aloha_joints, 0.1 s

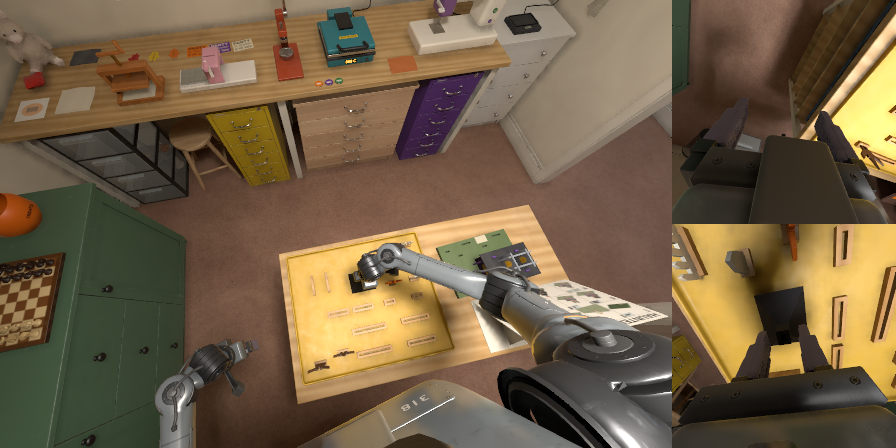R joints 9 29 -50 81 -47 -54 14, 306 -179 93, 0 0 -100, -98 19 0, 40. L joints -25 19 3 103 -57 -67 65, 241 300 158, 0 0 -100, 7 -100 0, 93. Torso joints 724. Base. Head -23 69. Camera 211 -22 1051, 33 -14 -93, -39 -92 0
[-0.433, 0.339, 0.051, 1.791, -1.002, -1.176, 1.129, 0.99, 0.159, 0.504, -0.873, 1.409, -0.823, -0.948, 0.238, 0.42, 0.724, 0.000, 0.000, 0.000, -0.400, 1.200]

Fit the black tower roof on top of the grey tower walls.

[-0.433, 0.339, 0.051, 1.791, -1.002, -1.176, 1.129, 0.99, 0.171, 0.491, -0.907, 1.353, -0.758, -0.916, 0.195, 0.42, 0.724, 0.000, 0.000, 0.000, -0.399, 1.200]
